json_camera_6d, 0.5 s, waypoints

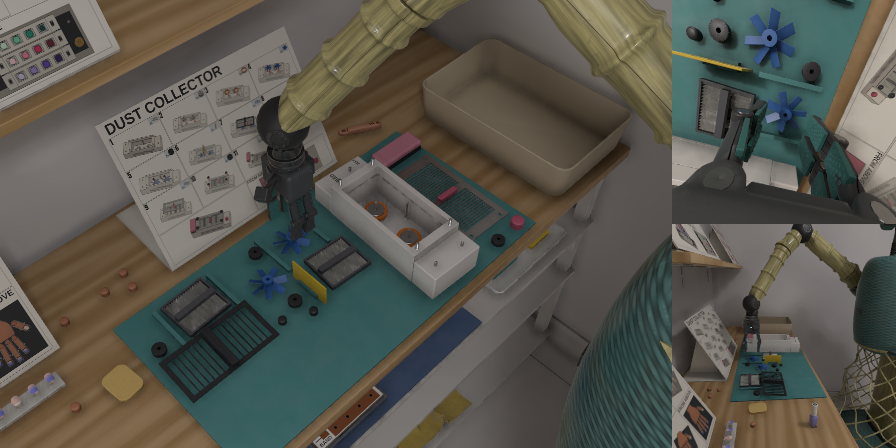R -83 -12 1393, 1 65 76, -66 -57 50, 53. Base. Camera 1124, 0 -65 -76
{"arm": {"position": [-0.083, -0.012, 1.393], "rotation": [-0.753, 0.502, -0.425, -0.658, -0.566, 0.497], "gripper": 0.053}, "base": [0.000, 0.000, 0.000]}

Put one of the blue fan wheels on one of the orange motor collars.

{"arm": {"position": [-0.083, 0.002, 1.409], "rotation": [-0.750, 0.502, -0.431, -0.662, -0.566, 0.492], "gripper": 0.053}, "base": [0.000, 0.000, 0.000]}
